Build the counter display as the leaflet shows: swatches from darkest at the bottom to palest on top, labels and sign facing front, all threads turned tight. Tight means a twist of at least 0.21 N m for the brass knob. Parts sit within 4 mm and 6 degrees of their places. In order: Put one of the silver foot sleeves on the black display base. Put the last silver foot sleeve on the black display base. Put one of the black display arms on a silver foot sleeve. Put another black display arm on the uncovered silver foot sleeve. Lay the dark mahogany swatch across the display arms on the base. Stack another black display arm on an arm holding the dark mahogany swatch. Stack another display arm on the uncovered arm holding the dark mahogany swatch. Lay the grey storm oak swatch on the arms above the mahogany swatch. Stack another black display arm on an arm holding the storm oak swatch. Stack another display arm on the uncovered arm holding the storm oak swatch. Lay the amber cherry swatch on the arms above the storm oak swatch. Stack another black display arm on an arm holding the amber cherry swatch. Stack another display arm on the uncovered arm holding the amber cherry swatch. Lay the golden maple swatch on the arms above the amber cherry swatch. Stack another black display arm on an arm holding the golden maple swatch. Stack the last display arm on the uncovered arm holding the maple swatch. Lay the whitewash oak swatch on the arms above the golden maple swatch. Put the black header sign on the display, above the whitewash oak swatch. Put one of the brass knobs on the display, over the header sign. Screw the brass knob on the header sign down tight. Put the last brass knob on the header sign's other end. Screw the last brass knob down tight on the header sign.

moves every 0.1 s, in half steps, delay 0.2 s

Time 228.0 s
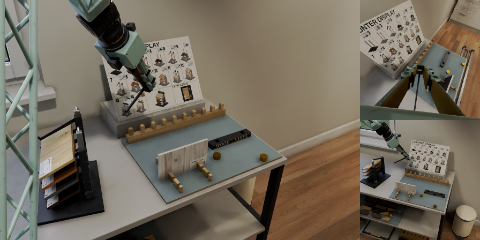C532 R473627510532580551583502444022e443488375

R441482403494534501500
R442482402493534502500
R441482403492532501500
R440482402492532501500
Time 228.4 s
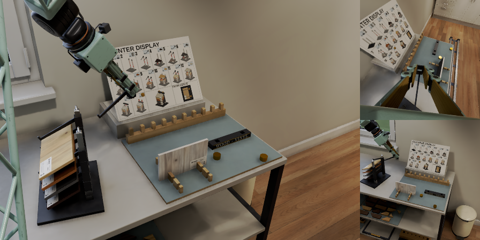C532 R460622490543579543567503426022e434483363

R437484402494532501500
R436484404494530501500
R436486404493528502500
R436488409493526502500
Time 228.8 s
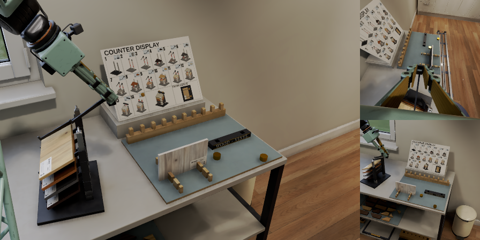C532 R447618470551580532550503414022e429480352

R437494415493522502500
R444504428493520502500
R459516448493516502500
R475526470493510502500
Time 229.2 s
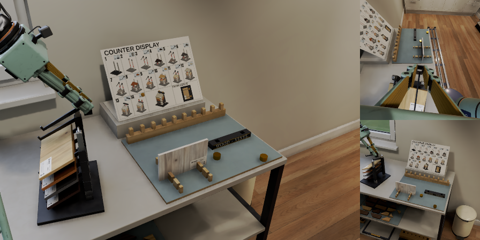C532 R434616452555580524537503407022e425479344

R489524489
R494516498
R499508502
hold
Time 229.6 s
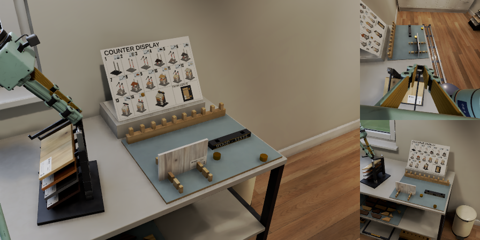C532 R429620446556581519531500405022e422479346

hold
R500510500
R500520500
R500526500
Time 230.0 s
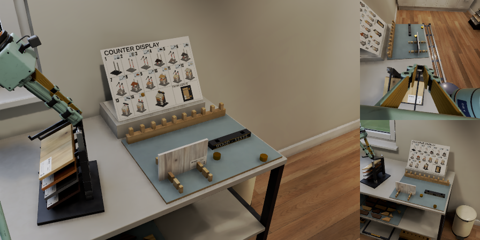C532 R429621446555581518531500405022e422480347

R500524500
R500524500
R500528500
R498540499
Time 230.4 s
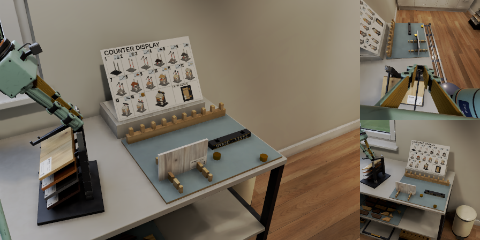C532 R429626447556581518531500405022e420480350

R500552500
R500554500
R500550500500500503500
R497538500
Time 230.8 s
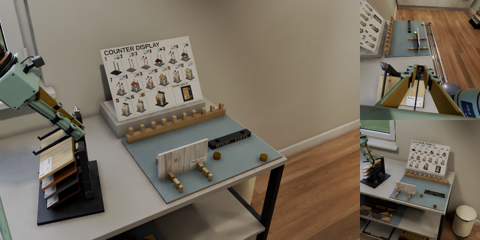C532 R429635446556581519531500405022e418482355

R498526499
R500512500
hold
hold
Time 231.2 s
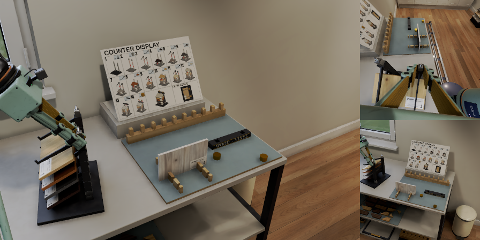C532 R429642446556581519531501405022e415484361

R500500500500500500500
hold
hold
hold
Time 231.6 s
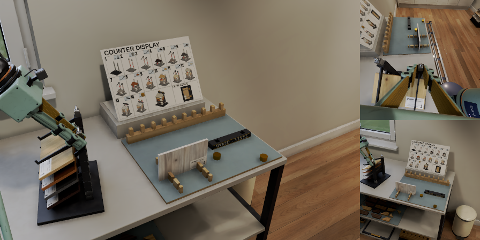C532 R429642446556581519531501405022e415484361

R500500500500500500510
R500500500500500500509
hold
hold
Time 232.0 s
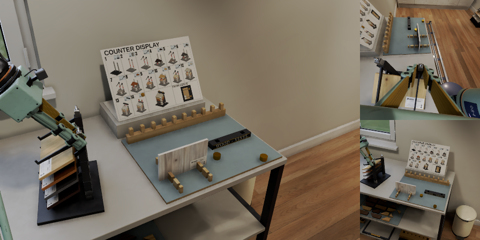C532 R429642446556581519531501405022e415484361

hold
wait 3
R488484496
R475464493499500502500
R461438488498500503500
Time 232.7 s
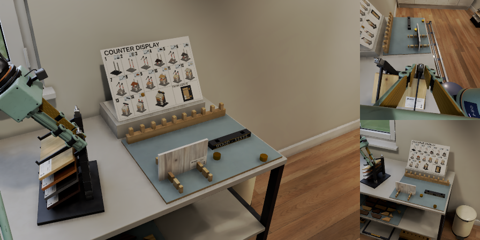C532 R429642446555581519531501405031e415484361

R459426488497498508500
R469420491495498509500
R494430501495498509497
R530454521494498508500
